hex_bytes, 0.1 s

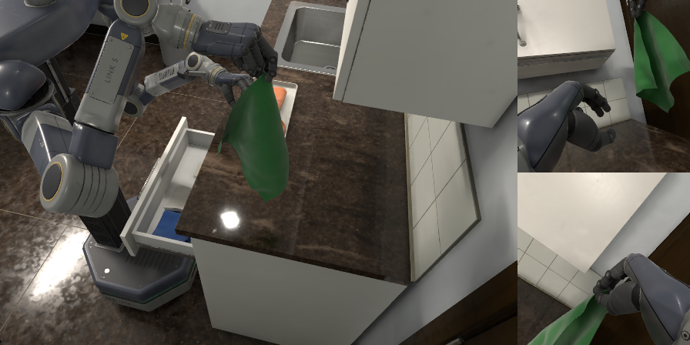R 25 409 553, 56 82 -9, 81 -57 -12, 0, tips 15 42 124, 24 49 125, 6 53 124, -10 43 56, -22 41 51. L -11 675 750, 42 50 -76, -61 77 17, 29, tips 15 -25 124, 24 -69 126, 6 -69 126, -10 -40 66, -21 -39 60. Base. Camera 1761, 3 79 62, 100 -3 0

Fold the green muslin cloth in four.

800800800800800800FFF80080080080080080080080080080080080080080080081A7F480F85D8397C8B3F800800800800800800800800800800800800800800800800800800
